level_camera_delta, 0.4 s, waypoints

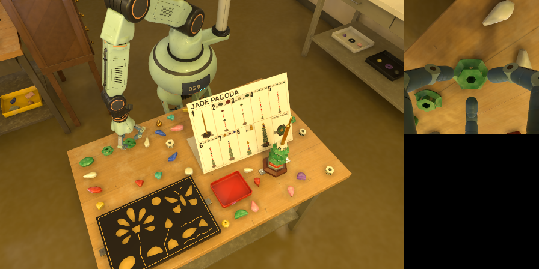R -331 1006 740, 0 100 -1, 76 -1 -66, 49, tips 0 -34 137, 27 16 133, -27 16 133. Base. Camera 1029, -1 79 61, 100 2 0

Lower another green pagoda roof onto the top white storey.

R500512500500500500496t500504497i497499499m502499499 B499500500
